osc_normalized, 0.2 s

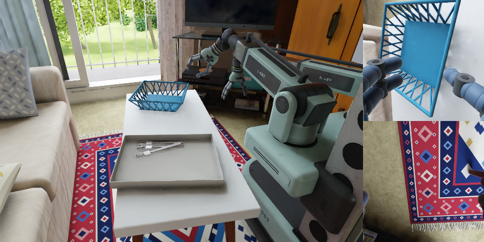R 668 30 415, 0 0 -100, 0 100 0, 126, tips 0 -75 146, 12 74 147, -12 74 147. L 621 317 612, 44 53 -72, -20 -73 -66, 48, tips 0 33 145, 12 -32 146, -12 -32 147. Camera -463 733 991, 82 -26 -51, -31 -95 0

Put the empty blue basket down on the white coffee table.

done
